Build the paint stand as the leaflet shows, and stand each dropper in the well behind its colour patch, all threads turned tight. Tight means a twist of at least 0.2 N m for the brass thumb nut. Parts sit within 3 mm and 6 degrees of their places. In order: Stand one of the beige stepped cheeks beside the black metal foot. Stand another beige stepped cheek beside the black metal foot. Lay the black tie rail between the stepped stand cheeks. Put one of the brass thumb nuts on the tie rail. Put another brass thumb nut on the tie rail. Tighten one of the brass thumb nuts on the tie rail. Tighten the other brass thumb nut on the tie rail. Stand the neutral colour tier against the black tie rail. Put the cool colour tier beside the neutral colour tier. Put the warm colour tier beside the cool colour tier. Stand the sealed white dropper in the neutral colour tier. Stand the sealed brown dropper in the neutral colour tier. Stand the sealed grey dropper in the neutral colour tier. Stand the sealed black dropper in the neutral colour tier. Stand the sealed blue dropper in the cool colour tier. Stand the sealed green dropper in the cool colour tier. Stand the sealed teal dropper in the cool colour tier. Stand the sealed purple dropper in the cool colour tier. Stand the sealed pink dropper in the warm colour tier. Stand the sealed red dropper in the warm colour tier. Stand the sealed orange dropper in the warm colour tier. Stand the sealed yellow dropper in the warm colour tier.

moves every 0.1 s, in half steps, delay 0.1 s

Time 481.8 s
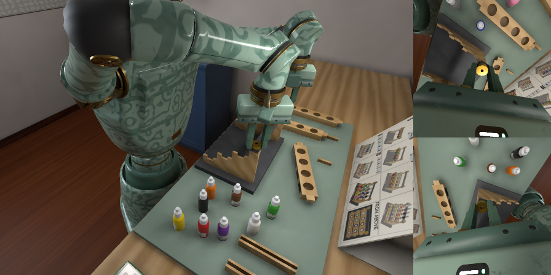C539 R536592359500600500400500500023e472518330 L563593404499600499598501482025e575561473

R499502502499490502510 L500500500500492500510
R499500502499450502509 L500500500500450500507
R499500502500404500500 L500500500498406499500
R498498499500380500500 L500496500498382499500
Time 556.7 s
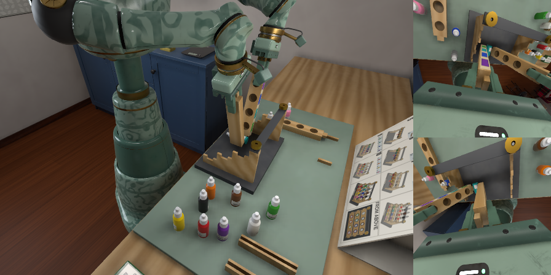C539 R524581385516595526450530419021e443522362 L543582419483595474450469419022e529521501

hold
R498488499 L499488502
R498478499 L499478502
R497462497 L501462504
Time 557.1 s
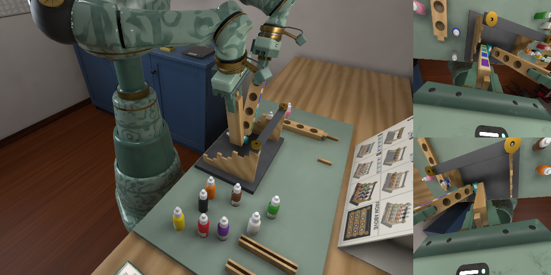C539 R524580385516595526450530419021e443522362 L543580419483595474450469419022e529521502

R497452497 L501452504
R497446497 L501444503
R498450499 L499450502
R499466497 L499466502
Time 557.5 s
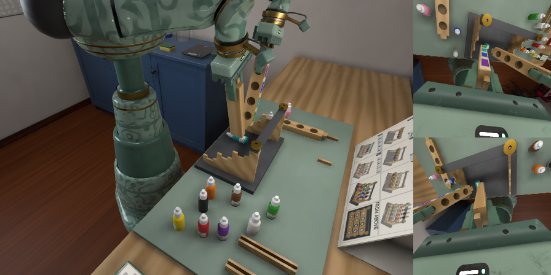C539 R523570384516595526450530419021e443518358 L544571420483595474450469419022e532518504

hold
hold
hold
R499498502 B497500500
B489499500
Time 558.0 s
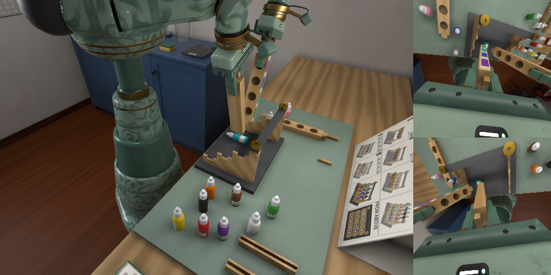C539 R523567384516595526450530419021e443517357 L544568420483595474450469419022e533516504

R497498503500500500500 B478497500
B466495500
B455494500
B446494500
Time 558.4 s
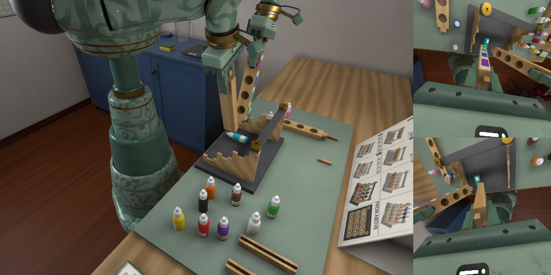C539 R518568387515595526450530419021e435517360 L539568422482595474450469419022e525516508

B439493499
B435492499
B433492500
B433492500
